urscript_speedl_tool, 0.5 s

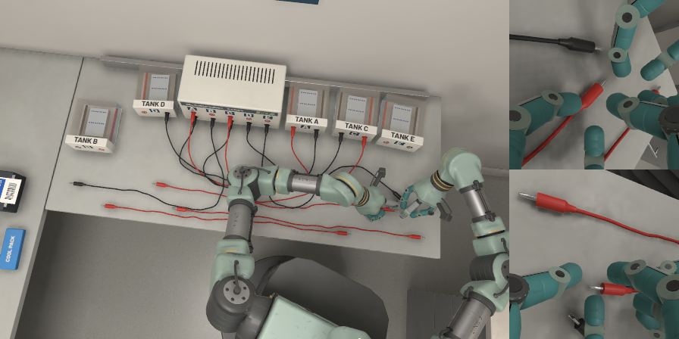R 469 1195 175, -30 87 -40, -91 -13 40, 25, tips 0 -20 147, 18 11 147, -18 11 147. L 402 1202 190, 69 72 -8, 72 -69 -9, 25, tips 0 20 147, 18 -10 147, -18 -10 147. Base. Camera 1242, 0 97 25, 100 0 0

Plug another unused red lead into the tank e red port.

speedl(in_tool([-0.008, -0.002, 0.033, 0.01, 0.01, 0.00]), a=5) # right
rq_move(210) # right
set_thumb([0.000, 0.000, 0.000]) # right
set_index([0.000, 0.000, 0.000]) # right
set_middle([0.000, 0.000, 0.000]) # right
speedl(in_tool([0.000, -0.002, 0.038, -0.02, 0.01, -0.01]), a=5) # left
rq_move(214) # left
set_thumb([0.000, -0.005, 0.000]) # left
set_index([-0.004, 0.002, 0.000]) # left
set_middle([0.004, 0.002, 0.000]) # left
set_base([0.000, 0.000, 0.000])
